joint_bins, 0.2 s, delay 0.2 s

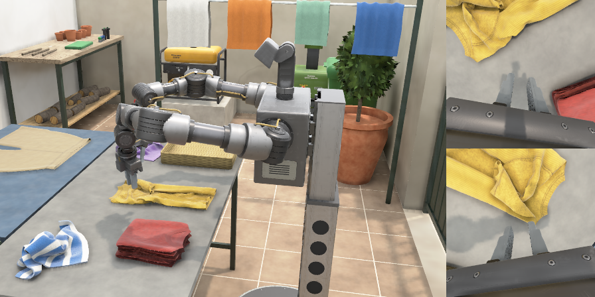R joints 99 6 -107 55 -73 20 12, 658 -90 123, 4 16 -99, 76 63 13, 27. L joints 105 24 -109 86 -69 20 24, 587 167 139, 0 -18 -98, -77 63 -11, 24. Torso joints 687. Base. Camera -21 1690 923, 16 -92 -37, -98 -18 1

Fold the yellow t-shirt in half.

124 121 124 106 127 138 140 72 122 114 127 100 127 133 139 66 128 128 128 128
